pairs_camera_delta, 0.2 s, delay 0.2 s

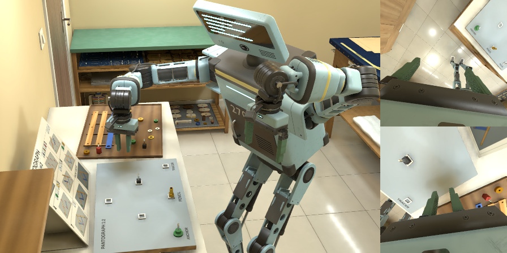R -257 83 1860, -2 88 47, -98 -12 19, 28. L 203 61 1325, -2 88 47, -60 -39 70, 110. Base. Camera 1067, 1 -88 -47

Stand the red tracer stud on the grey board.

R: position x=-85 y=-40 z=+77 rotation rx=+0.1 ry=+10.6 rz=+5.7 | L: position x=+0 y=+0 z=+0 | base forward=+0 left=+0 turn_left=+0.0
